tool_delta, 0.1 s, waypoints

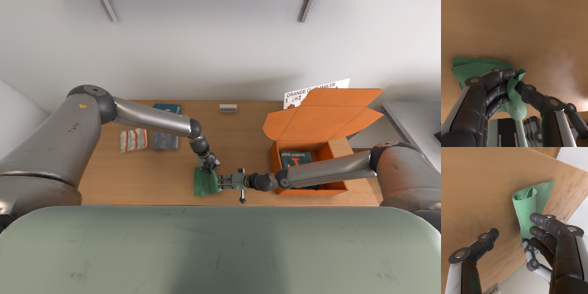R 24 747 223, -65 73 23, -76 -59 -26, 49, tips 0 -34 145, 23 33 146, 0 33 146, -23 33 146. L -48 749 294, 19 98 -10, 98 -18 7, 3, tips 0 9 143, 23 -8 145, 0 -13 146, -23 -8 145. Base. Head 0 60. Camera 1620, 0 87 49, 100 0 0

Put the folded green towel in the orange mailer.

R500499500501501500499t500502500i500500500m500500500r500500500 L500500497497500500497t500495498i500501499m500505499r500501500 B500500500 E499500
